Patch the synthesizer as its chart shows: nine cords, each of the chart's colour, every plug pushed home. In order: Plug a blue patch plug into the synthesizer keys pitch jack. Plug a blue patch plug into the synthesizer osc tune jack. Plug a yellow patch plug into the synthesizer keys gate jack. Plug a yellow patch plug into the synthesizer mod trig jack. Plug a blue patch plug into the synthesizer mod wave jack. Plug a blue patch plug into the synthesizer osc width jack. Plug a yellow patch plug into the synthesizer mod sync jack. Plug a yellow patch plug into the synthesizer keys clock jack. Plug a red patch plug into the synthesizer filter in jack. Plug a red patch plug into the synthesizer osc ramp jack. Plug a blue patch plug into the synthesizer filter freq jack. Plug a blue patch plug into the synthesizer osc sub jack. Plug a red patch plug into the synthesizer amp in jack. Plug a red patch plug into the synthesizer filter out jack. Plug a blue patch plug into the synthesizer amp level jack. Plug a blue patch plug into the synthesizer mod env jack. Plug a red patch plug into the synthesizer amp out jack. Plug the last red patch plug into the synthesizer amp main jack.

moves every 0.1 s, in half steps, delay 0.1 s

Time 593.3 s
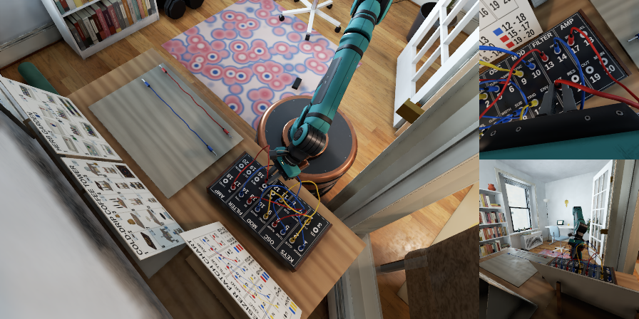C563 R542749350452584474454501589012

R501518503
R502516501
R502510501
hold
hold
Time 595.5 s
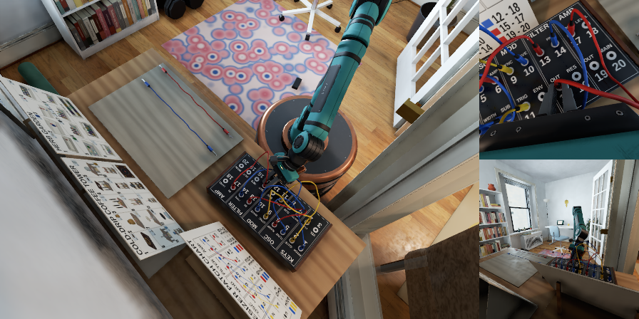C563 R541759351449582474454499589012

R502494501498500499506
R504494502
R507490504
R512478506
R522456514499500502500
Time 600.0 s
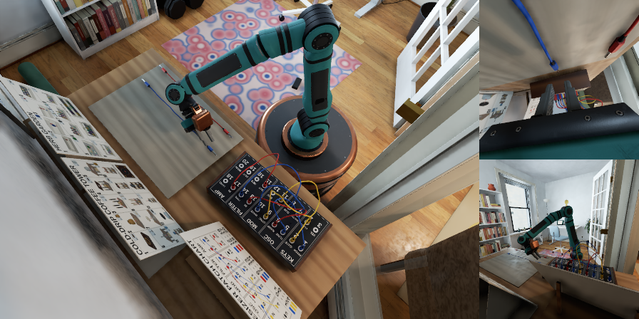C563 R487765396553557437577500564021

R503550497
R503542500
R502530501
R502514501
hold
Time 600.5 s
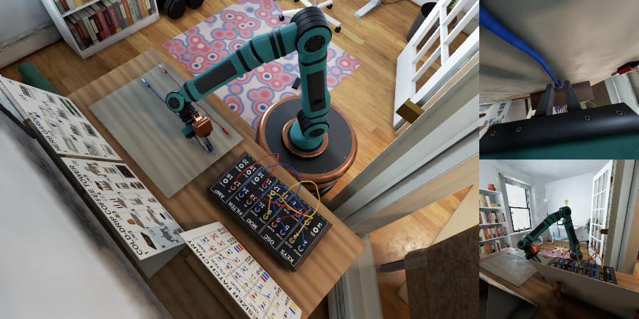C563 R487774396554558439575500566021

hold
R503500500500500500479
hold
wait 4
R503492500
R503478500
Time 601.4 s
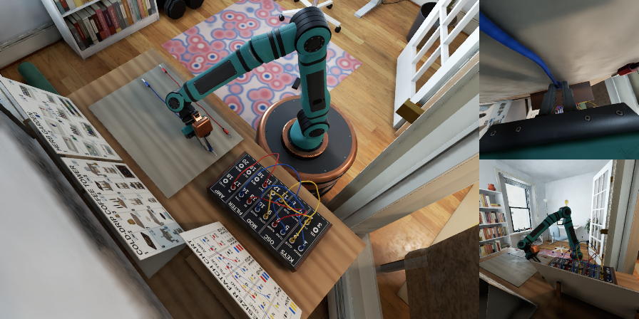C563 R487774396554558439575500566012

R504448498502500504500
R505418497501498508500
R507386492501498517500
R508366488501498523500
R510354482506500524500
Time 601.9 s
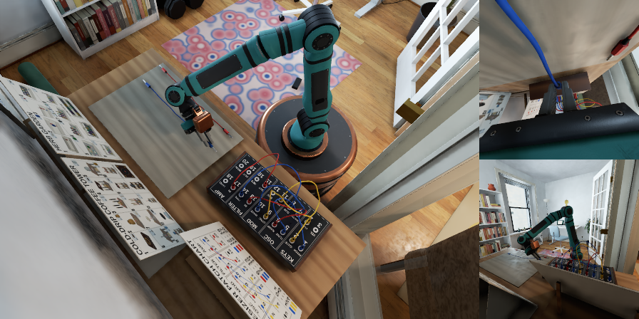C563 R487762395551561440575503566012

R513354477511500521500
R519368458532506510500
R527386441555512499500
R532416424575524491500
R535444419584532488500
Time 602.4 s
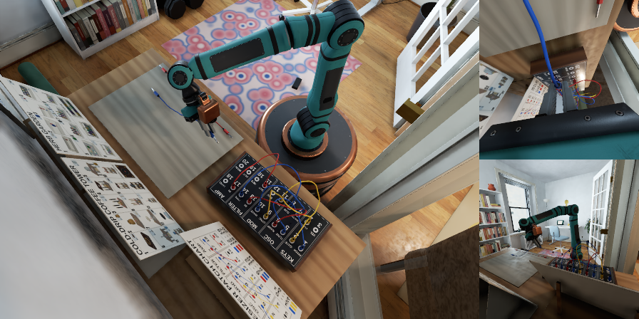C563 R490732388543577452576499565012

R534470417587540492500
R535484420587546501500
R534492423586550511500
R533496425580552520500
R530502427577554529500
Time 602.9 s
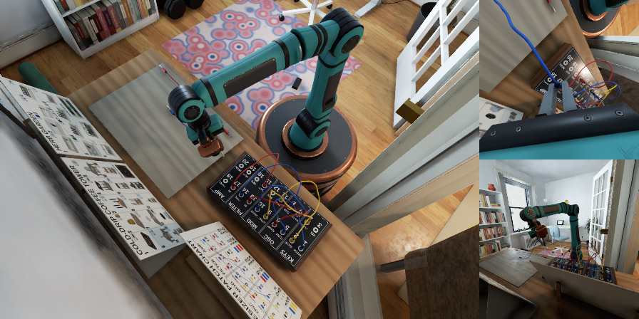C563 R498724368536593503592464518012

R529512433574554536500
R526534444570550538500
R521556455564542535500
R513576475550530522500
R505584490537520512500
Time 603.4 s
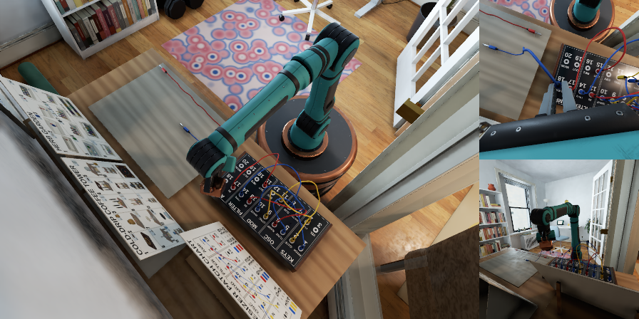C563 R503732355520588543595493469012

R502578499520510503500
R503566501511504500500
R501548502
R501530502
R501514502
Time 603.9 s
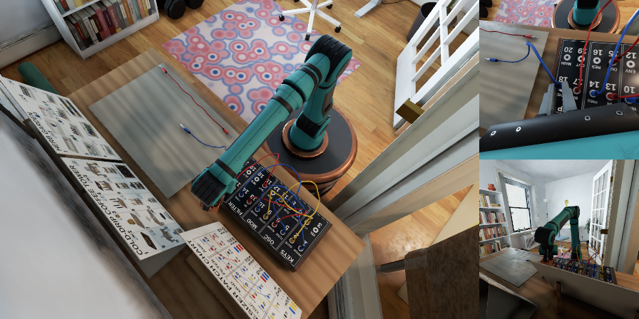C563 R503747354521582554593500462012

hold
hold
hold
R503496501501502502500
R503498501
R503502501
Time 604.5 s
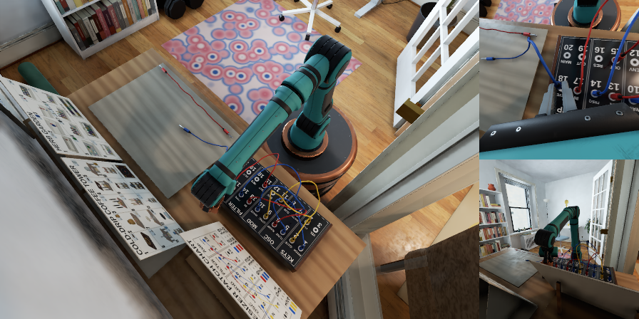C563 R503749354521582553592501462012

R501508502
R501514502
R501518502
R501518502
R501514502
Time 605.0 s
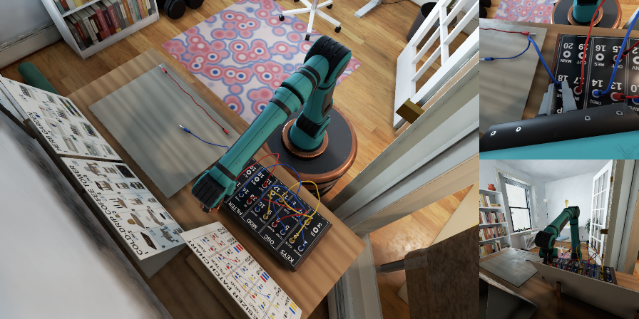C563 R503752354521582554592501462012

R501508502
hold
hold
hold
R503508501
R503516501
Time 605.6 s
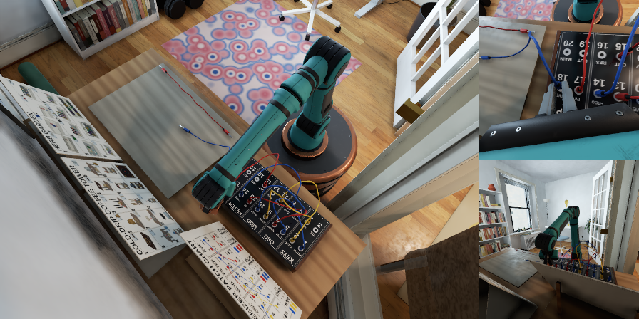C563 R503753354521582553592501462012

R501526502
R501530502
R501532502500500500500
R501534502
R501528502
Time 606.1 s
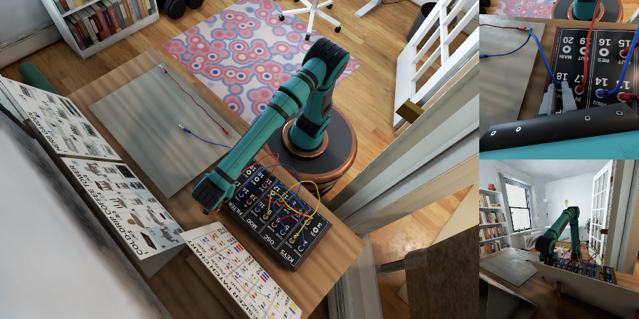C563 R503758354521581554592501462012

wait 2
R503510501
R503504501
R503496501
R501494502
hold
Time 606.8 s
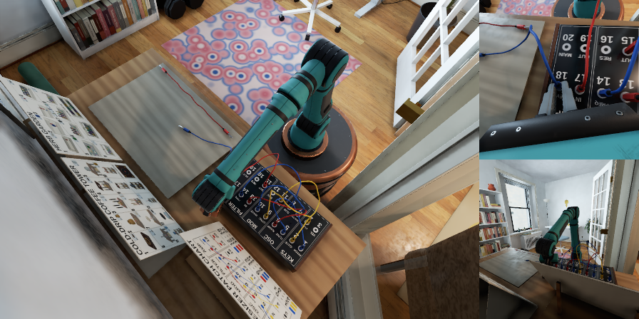C563 R503759354522581554592501462012

hold
R503494501
R503494501501500502510
R503494501501500502506
R500494500
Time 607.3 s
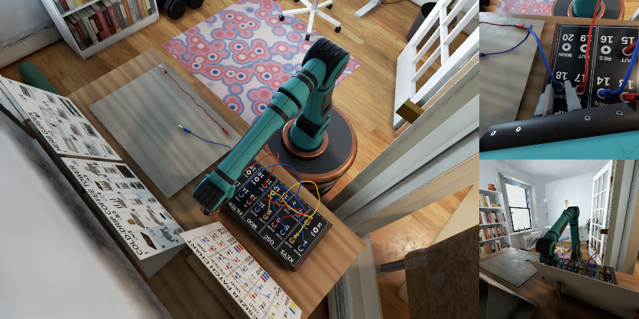C563 R503759354521582554592502462021

R498490494
R495478489
R493452477499500503500
R490426470496502512500
R489390474490510532500
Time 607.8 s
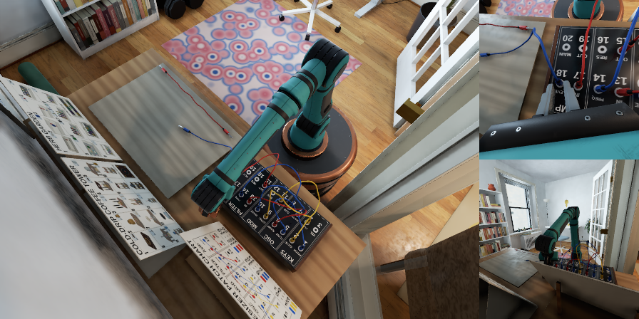C563 R502752351519582553592504461018

R487368490486518554503
R478368520482532573500
R465390551482544585500
R451422579482554589500
R442446597481558589500
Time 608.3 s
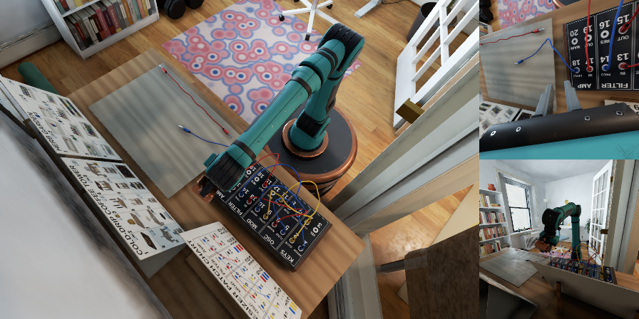C563 R497728354489589543571538441021

R437464611479560587500
R436476617475560586500
R433486625469558585500
R431496627465556586500
R429510634459552586500
